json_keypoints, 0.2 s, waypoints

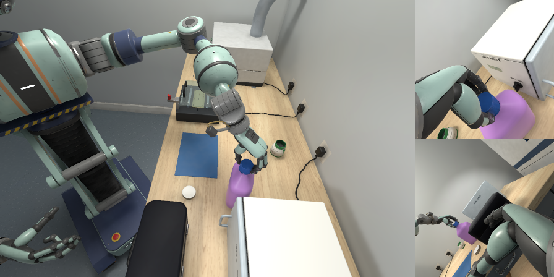R 429 -106 129, -12 99 -1, 99 12 0, 96, tips 15 -12 123, 23 105 124, 6 106 126, -10 40 67. L 658 390 206, 0 2 -100, -95 -32 -1, 32, tips 14 -21 124, 23 -70 126, 5 -67 125, -11 -43 55. Camera 804 54 697, -47 48 -74, 67 74 5
{"right": {"points": [444.0, -224.8, 130.1, 371.7, -112.8, 128.8, 486.9, -98.6, 128.2], "thumb": [15.3, -12.5, 122.7], "index": [23.3, 105.5, 124.1], "middle": [6.3, 106.0, 125.6], "ring": [-10.3, 39.9, 66.6]}, "left": {"points": [657.9, 387.7, 325.5, 633.7, 381.9, 205.3, 682.8, 398.4, 205.8], "thumb": [13.5, -21.3, 124.4], "index": [23.3, -69.6, 125.8], "middle": [5.0, -66.8, 125.5], "ring": [-10.8, -42.9, 55.4]}}

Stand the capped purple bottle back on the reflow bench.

{"right": {"points": [443.9, -225.0, 130.0, 371.6, -113.0, 128.8, 486.7, -98.8, 128.4], "thumb": [15.3, -11.9, 122.8], "index": [22.7, 105.6, 124.0], "middle": [5.8, 106.0, 125.6], "ring": [-10.3, 39.8, 66.4]}, "left": {"points": [657.9, 386.9, 328.7, 633.6, 381.2, 208.5, 682.7, 397.7, 208.9], "thumb": [13.2, -21.6, 124.1], "index": [23.0, -69.9, 125.6], "middle": [4.9, -67.0, 125.1]}}
